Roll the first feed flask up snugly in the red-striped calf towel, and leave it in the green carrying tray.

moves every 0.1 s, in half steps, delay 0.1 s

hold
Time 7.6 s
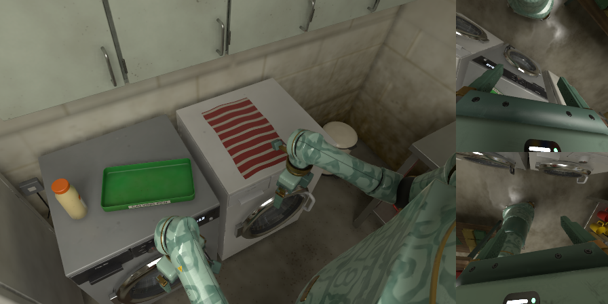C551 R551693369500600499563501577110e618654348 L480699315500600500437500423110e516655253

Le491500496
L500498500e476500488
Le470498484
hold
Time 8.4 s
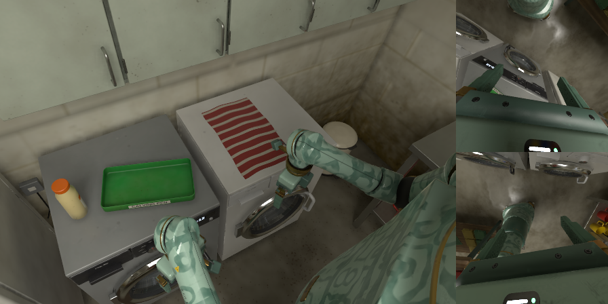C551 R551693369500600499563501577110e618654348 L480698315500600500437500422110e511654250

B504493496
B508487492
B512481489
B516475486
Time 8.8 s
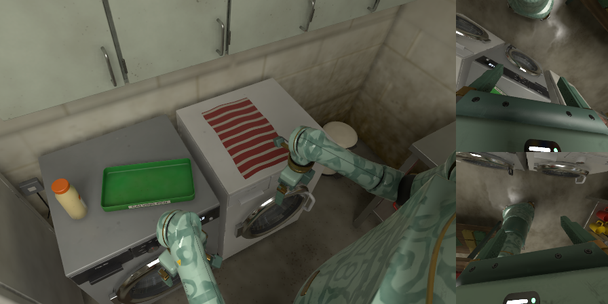C551 R553693373500600500565500576110e620654350 L481698320500600500436500423110e511654254

B519470483
B521465480
B524461478
B526457476
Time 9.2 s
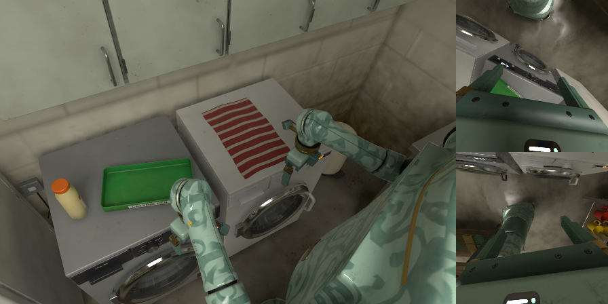C551 R561693390500600499569501573110e626654362 L486698341500600500432500427110e513654271

B528454474
B529451472
L502500501 B530449471
B531448471
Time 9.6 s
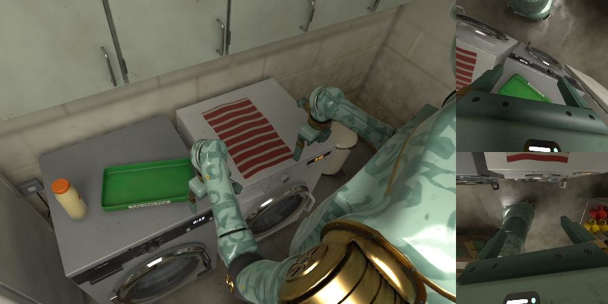C551 R574693414500600499574501567110e636654380 L496698371500600500426500433110e517654298

B531449471
R501498498 B531449471
B530450472
B529451473
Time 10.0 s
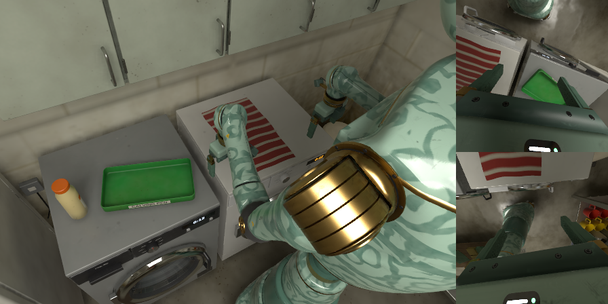C551 R591693438500600499579501561110e649654399 L509699402500600500421500439110e523654328

B527454474
B525458476
B524462478
B521467481
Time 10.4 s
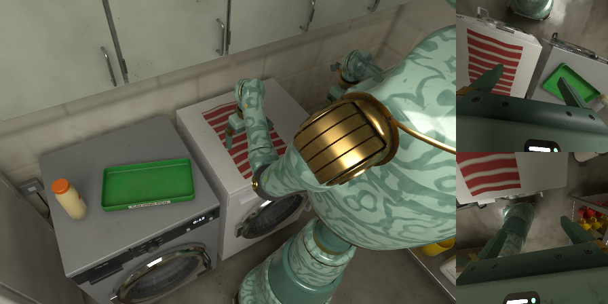C551 R607693458499600499584501555110e663654415 L523699428499600500416499445110e532654354

B518472484
B514477487
B511482490
B507488494
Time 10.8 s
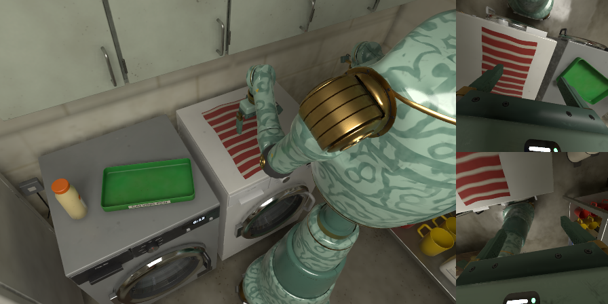C551 R617693470499600499586501551110e672654425 L532699444500600500414499449110e538654370

B503495497
hold
hold
hold
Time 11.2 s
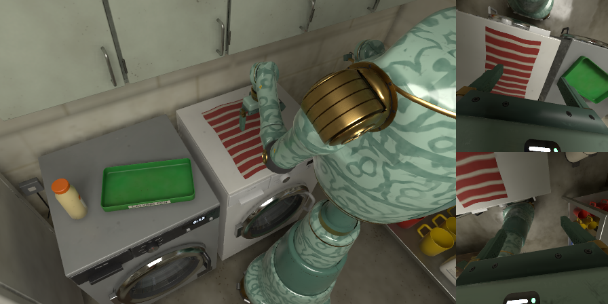C551 R619693472499600499587501550110e674654427 L533699446500600500414500450110e540654374

hold
hold
E505500
E526500
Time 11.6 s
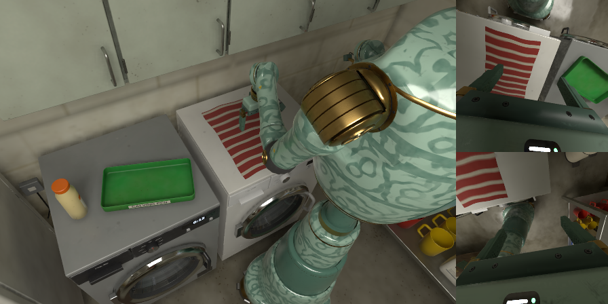C551 R619693472499600499587501550110e674654427 L533699446500600500414500450110e540654374

E558500
E590500
E611500
E613500
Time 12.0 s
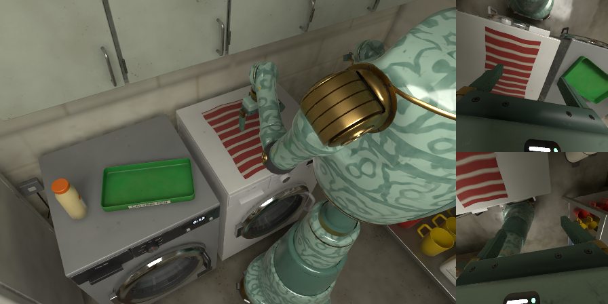C551 R619693471500600499587501550110e674654427 L533698446500600500414500450110e540654374

E595500
E562500
hold
hold
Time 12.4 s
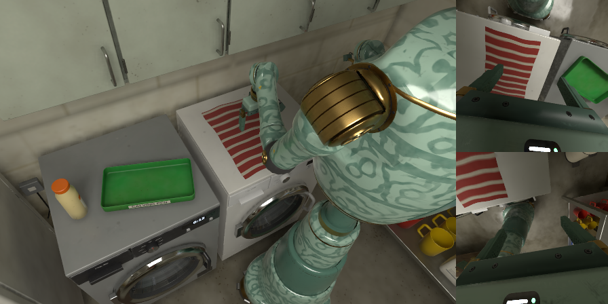C551 R619693471500600499587501550110e674654427 L533698446500600500414500450110e540654374

hold
hold
hold
hold
R486484498511496494460 L478488492499508511495
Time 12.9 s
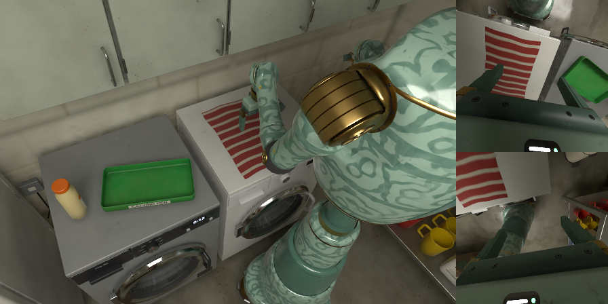C551 R619693471500600499587501550110e674654427 L533699446500600500414500450110e540654374

R468468497524492489460 L454476483496516524500
R446450496541488484460 L424462473491524537500
R432438497552482482461 L403452466487532548500
R424432501559478487500 L395444463483536553500
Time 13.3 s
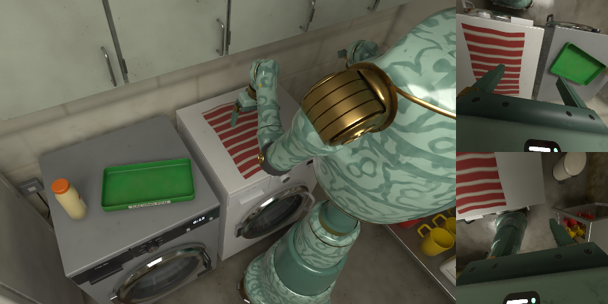C551 R611685471508597521582482554053e669655428 L522693442479598497410480462105e537655373

R426434502556474494500 L395442463481534553500e444494480
R429440507552468502500 L396440464476532554500e434490478
R433446512547460509500 L397440466473532554500
R440456514538452516500 L400440466472532552500
